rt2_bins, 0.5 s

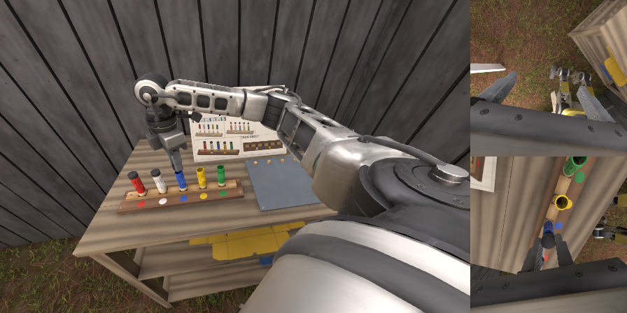R 475 -177 131, 0 0 -100, -100 3 0, 24. L 340 331 318, 0 0 -100, 0 -100 0, 110. Base. Head -44 38. Camera 102 -60 436, 57 -54 -62, -69 -72 0

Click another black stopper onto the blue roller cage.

0 128 128 116 128 128 146 254 128 128 128 128 128 128 0 128 128 128 128 128
